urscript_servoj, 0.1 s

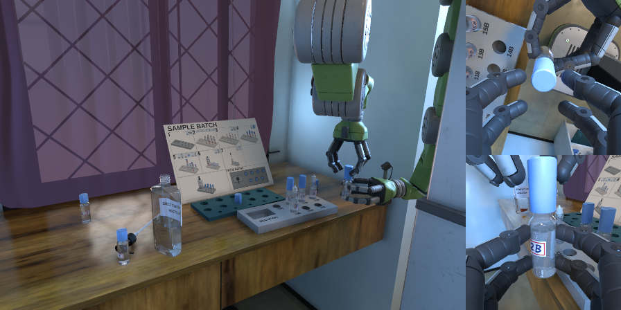R joints 52 -5 -1 53 128 -148 13, 296 -125 851, 34 94 0, 94 -34 0, 20, tips 19 -18 147, 18 19 146, -18 18 146, -18 -18 146. L joints -55 -28 70 57 138 122 -147, 292 -102 928, 0 0 -100, -94 -34 0, 34, tips 19 25 146, 18 -25 146, -18 -25 146, -18 25 147. Torso joints 835. Base. Camera -347 646 1206, 85 -47 -25, -48 -88 1
servoj([0.9009, -0.0803, -0.0185, 0.9301, 2.2351, -2.5882, 0.2351]) # right
rq_move(214) # right
set_thumb([0.019, -0.018, 0.147]) # right
set_index([0.018, 0.019, 0.146]) # right
set_middle([-0.018, 0.018, 0.146]) # right
set_ring([-0.018, -0.018, 0.146]) # right
servoj([-0.9570, -0.4914, 1.2146, 0.9923, 2.4102, 2.1248, -2.5722]) # left
rq_move(186) # left
set_thumb([0.019, 0.025, 0.146]) # left
set_index([0.018, -0.025, 0.146]) # left
set_middle([-0.018, -0.025, 0.146]) # left
set_ring([-0.018, 0.025, 0.147]) # left
set_torso([0.835])
set_base([0.000, 0.000, 0.0000])

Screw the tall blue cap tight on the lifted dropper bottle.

rq_move(244) # right
set_thumb([0.019, -0.002, 0.140]) # right
set_index([0.018, -0.003, 0.137]) # right
set_middle([-0.018, -0.005, 0.137]) # right
set_ring([-0.018, 0.004, 0.137]) # right
servoj([-0.9814, -0.4597, 1.1397, 1.0610, 2.3861, 2.1664, -2.0685]) # left
rq_move(185) # left
set_index([0.018, -0.025, 0.147]) # left
set_middle([-0.018, -0.025, 0.147]) # left
set_ring([-0.018, 0.024, 0.147]) # left
